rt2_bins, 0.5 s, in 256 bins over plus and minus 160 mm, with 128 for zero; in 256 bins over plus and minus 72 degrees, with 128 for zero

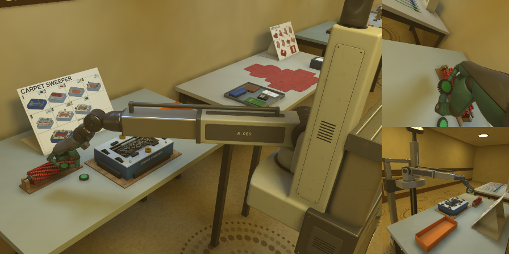R 725 473 100, 1 2 -100, 78 62 3, 14, tips 17 24 105, 17 72 104, 7 33 70, -8 29 63, -17 31 56. Base. Camera -285 1101 912, 52 -71 -48, -78 -62 8

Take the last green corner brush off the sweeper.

0 139 153 57 128 127 118 253 128 128 128 128 128 128 128 128 128 128 128 128 128 128 128 128 128 128
